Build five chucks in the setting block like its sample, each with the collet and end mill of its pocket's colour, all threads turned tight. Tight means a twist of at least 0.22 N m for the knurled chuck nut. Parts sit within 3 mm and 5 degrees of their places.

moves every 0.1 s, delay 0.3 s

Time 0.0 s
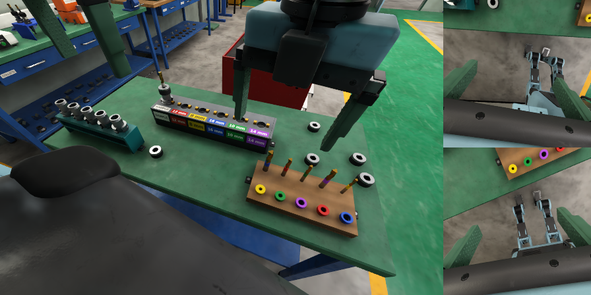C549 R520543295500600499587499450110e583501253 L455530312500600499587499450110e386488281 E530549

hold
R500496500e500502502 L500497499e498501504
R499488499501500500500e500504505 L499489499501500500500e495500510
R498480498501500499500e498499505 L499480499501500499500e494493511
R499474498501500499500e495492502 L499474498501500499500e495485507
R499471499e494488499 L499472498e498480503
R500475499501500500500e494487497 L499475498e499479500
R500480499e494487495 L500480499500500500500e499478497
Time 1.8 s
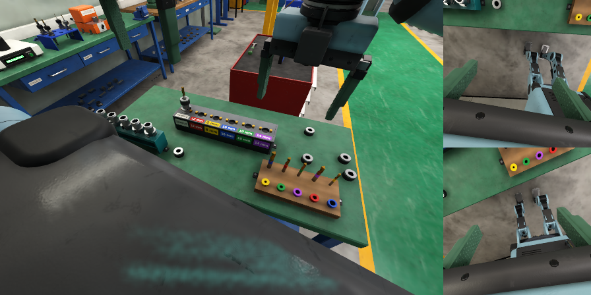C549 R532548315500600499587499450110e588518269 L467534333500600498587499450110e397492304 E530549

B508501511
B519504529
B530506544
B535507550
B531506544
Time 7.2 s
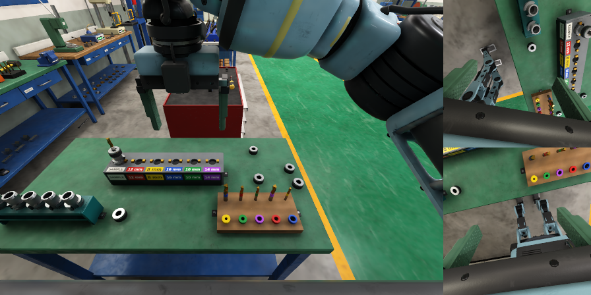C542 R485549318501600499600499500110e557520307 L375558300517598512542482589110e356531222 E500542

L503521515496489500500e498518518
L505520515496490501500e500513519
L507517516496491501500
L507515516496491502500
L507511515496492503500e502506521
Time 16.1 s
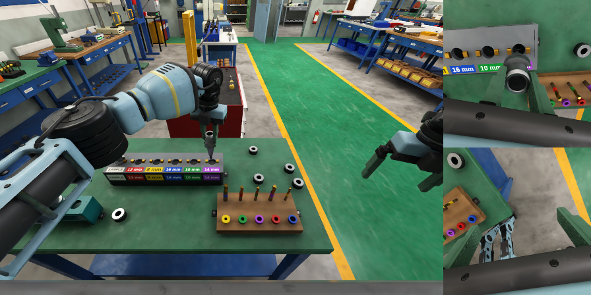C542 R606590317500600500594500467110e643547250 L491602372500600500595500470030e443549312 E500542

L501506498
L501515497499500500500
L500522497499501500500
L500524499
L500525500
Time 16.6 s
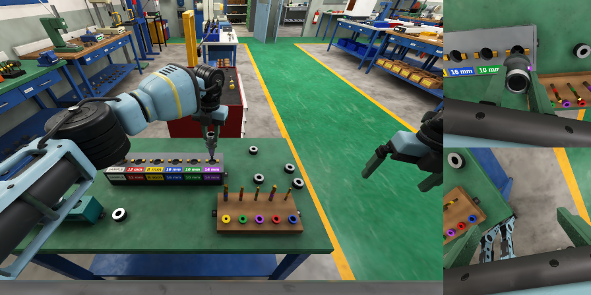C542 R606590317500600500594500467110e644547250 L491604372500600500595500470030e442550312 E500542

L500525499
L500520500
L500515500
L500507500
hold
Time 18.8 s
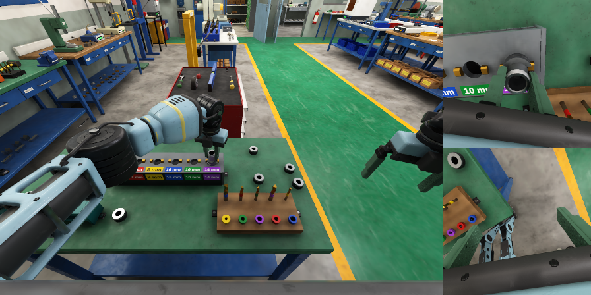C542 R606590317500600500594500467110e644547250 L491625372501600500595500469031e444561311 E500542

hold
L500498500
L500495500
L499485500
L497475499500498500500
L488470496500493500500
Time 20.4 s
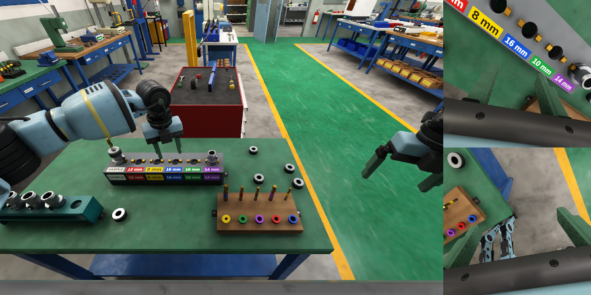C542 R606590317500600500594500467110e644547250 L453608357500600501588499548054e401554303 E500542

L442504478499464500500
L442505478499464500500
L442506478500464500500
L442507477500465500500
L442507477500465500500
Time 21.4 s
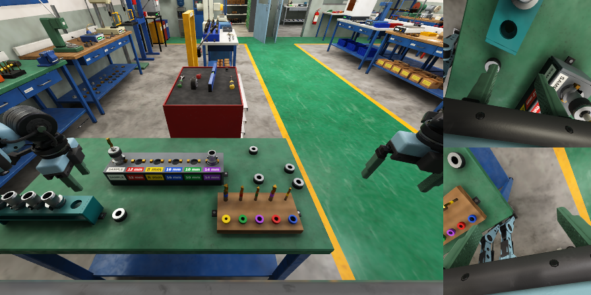C542 R606590317500600500594500467110e644547250 L389614333500600500471500596054e361555263 E500542

L475502490500491500500
L488501495500497500500
L496500499
hold
hold
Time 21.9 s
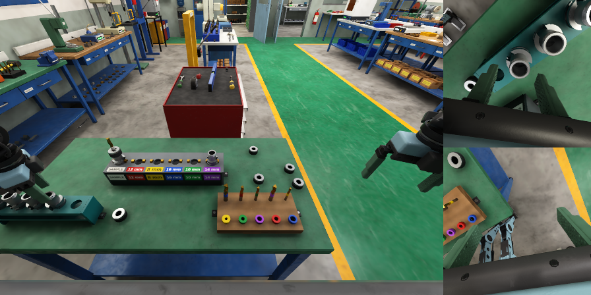C542 R606590317500600500594500467110e644547250 L367616324500600500438500578054e356553248 E500542

L501510501500508500500
L501519502500516501500
L500521502500512501500
L500517501500504500468
L500510500
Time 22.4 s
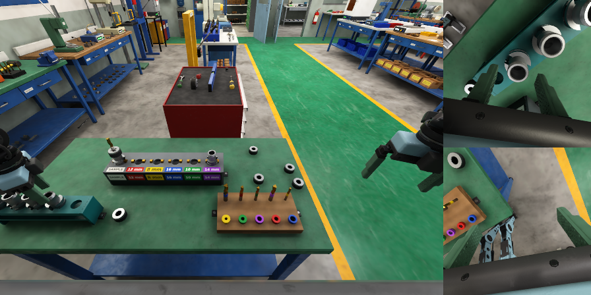C542 R606590317500600500594500467110e644547251 L367619324500600500445500583054e356553248 E500542

hold
hold
hold
hold
hold
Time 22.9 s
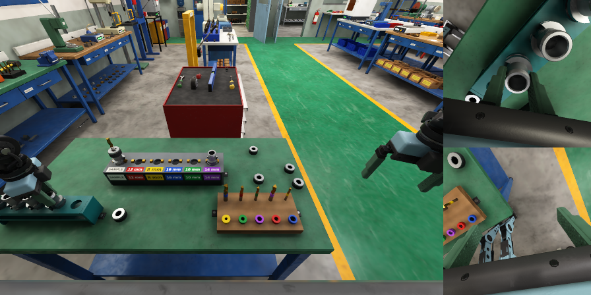C542 R606590317500600500594500467110e644547250 L367625325500600500451500587031e356555249 E500542

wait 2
L500499500
L500496500
L500484500
L500469500
L501456500
L502449500
L507454503500502500500e501490505
L515466507500506500500e502492509
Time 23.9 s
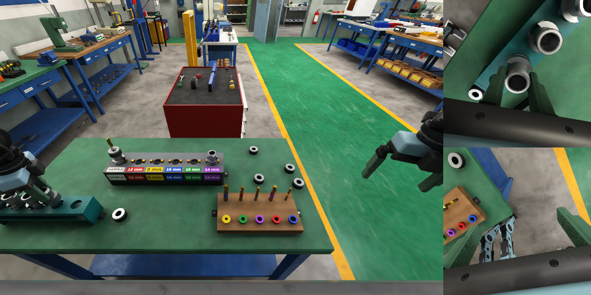C542 R606590317500600500594500467110e644547250 L367616325500600500451500587031e356554248 E500542

L531478514500515500500
L545485520499523500500
L554489524500529500500
L557493525500531500500
L557496525500532500500
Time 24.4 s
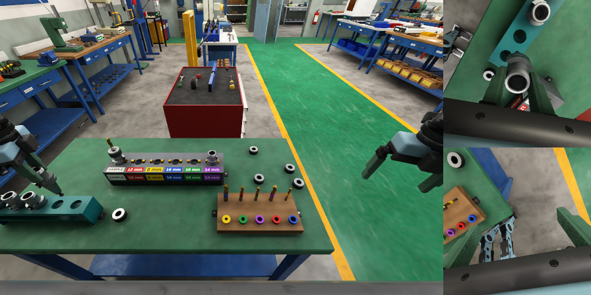C542 R606590316500600500594500467110e644547250 L377598329500600500465500594031e357550252 E500542

L557498526500532500500
L557500526500531500500e528499541
L558501525500531500500e532498540
L558501525500531500500e536499539
L558502525500531500500e539500537
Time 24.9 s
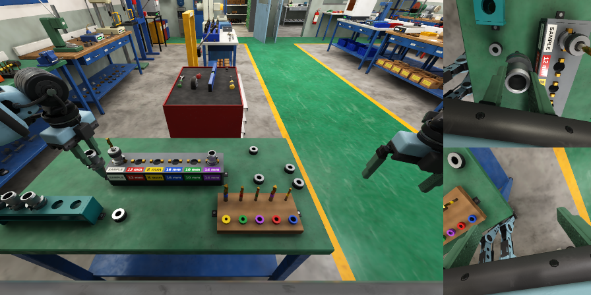C542 R606590316500600500594500467110e644547250 L408596343500600500524500597031e367551274 E500542

L557504525500531500500e542501535
L557504525500531500500e545501532
L557505525500531500500e549500529
L556506525500531500500
L554507524500530500500
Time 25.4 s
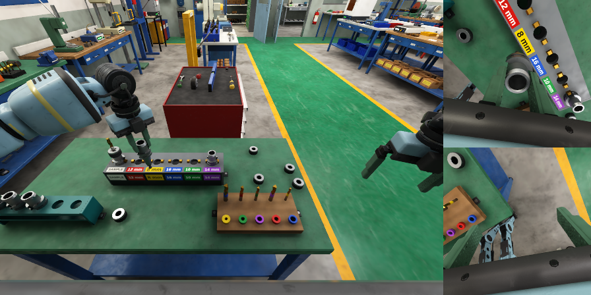C542 R606590317500600500594500467110e644547250 L439598357499600500574501567031e388551296 E500542

L550508521500526500500
L537507516501517500500
L524505511501509500500
L510502505
L502499501
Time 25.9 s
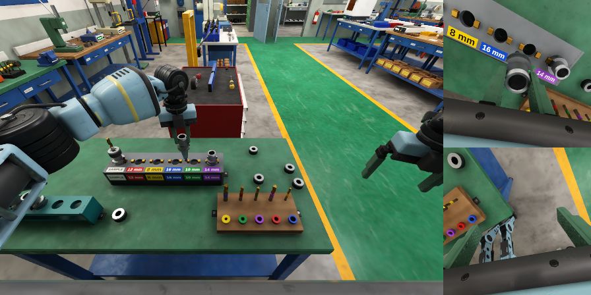C542 R606590317500600500594500467110e644547250 L468603369499600499598501520031e417552309 E500542

hold
hold
L499502500500500499500
L499507500
L499516499
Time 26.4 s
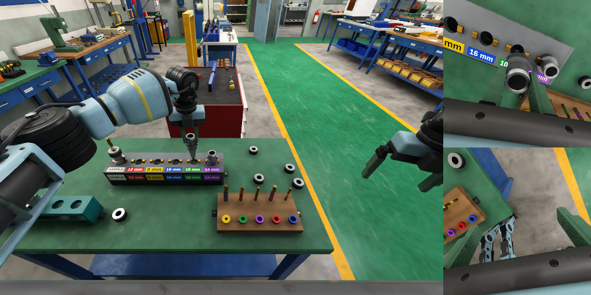C542 R606590317500600500594500467110e644547250 L473604371499600500599500515031e425552311 E500542

L500522500
L500525500
L501524500
L500520499
L500515499
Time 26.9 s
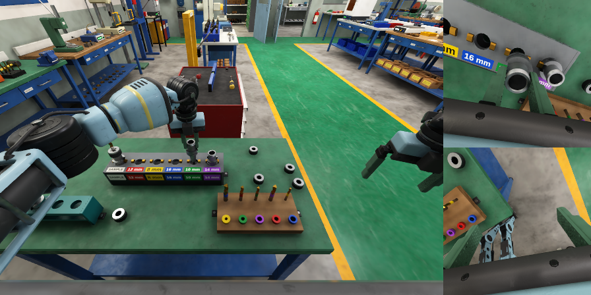C542 R606590317500600500594500467110e644547250 L473612371500600500599500515031e424556311 E500542

L500507500
hold
hold
hold
hold
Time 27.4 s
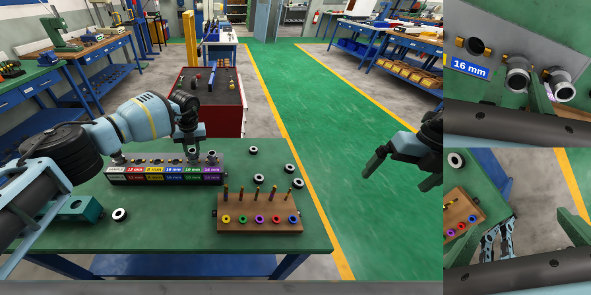C542 R606590317500600500594500467110e644547250 L473621371500600500599500515031e425561310 E500542

L500499499
L500500499500501500500
L500503500
L500505500
L500507499
L500506500
L500503500
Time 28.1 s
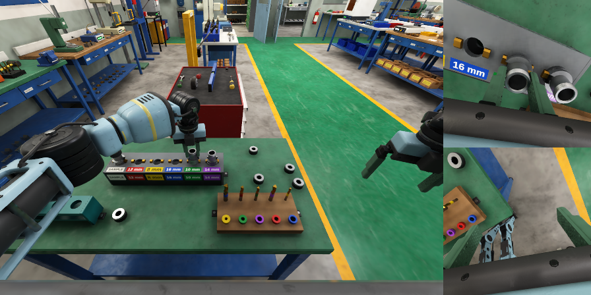C542 R606590317500600500594500467110e644547250 L473623371500600500599500514031e425561310 E500542

hold
hold
L500502499499500500517
hold
L500502499500500500500
hold
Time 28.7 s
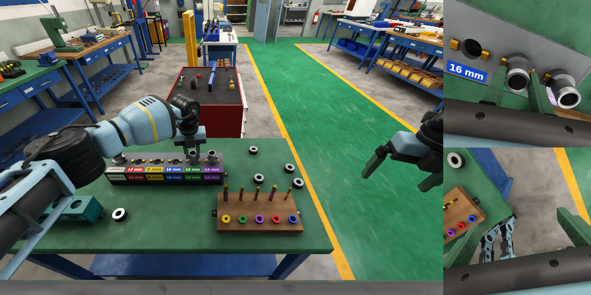C542 R606590317500600500594500467110e644547250 L473625371500600500599500514031e426563310 E500542

hold
L500498501
L500496501
L500485500
L497475499500499500500
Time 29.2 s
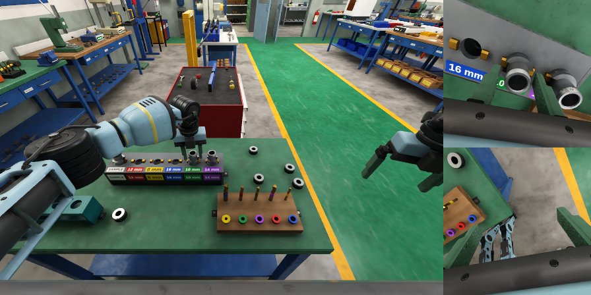C542 R606590317500600500594500467110e644547250 L473625371500600500599500514048e426563310 E500542

L489469496500496500500
L478472491500491500506
L463478486500484500500
L451485482500478500500
L444490479500475500500
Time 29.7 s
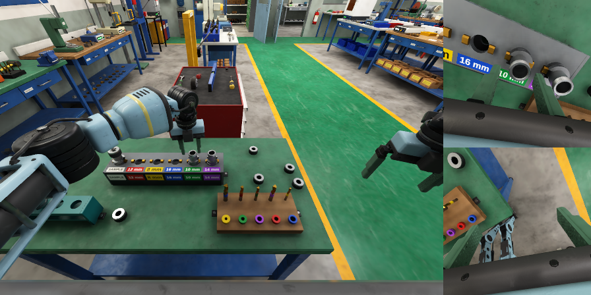C542 R606590317500600500594500467110e644547250 L471616370500600500599500517048e422558310 E500542

L443494478499475500500
L443499478499475500500
L443501479500475500500
L443503478500475500500
L442503478499475500500
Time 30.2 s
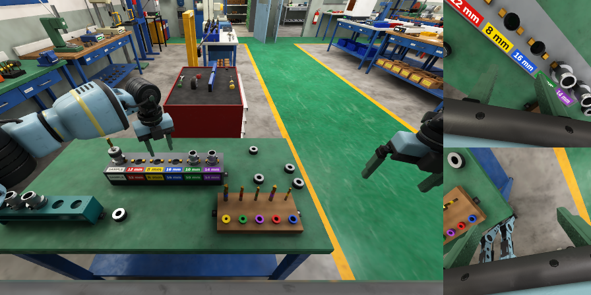C542 R606590317500600500594500467110e644547250 L442608360500600500582500558054e391556298 E500542

L443504478499475500500
L443505478500475500500
L443506478500475500500
L443505478500475500500
L443506478500475500500
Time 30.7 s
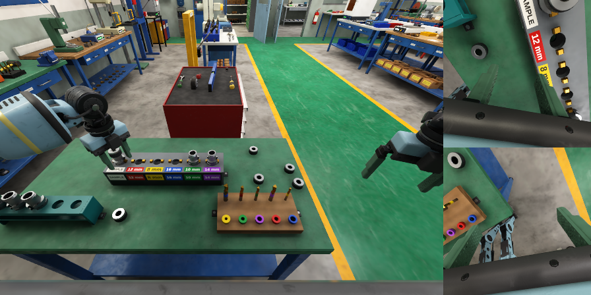C542 R606590317500600500594500467110e644547250 L413609349500600500550500587054e374556282 E500542

L444506479500475500500
L443507478500474500500
L443506479500475500500
L446506479499477500500
L451505481500481500500
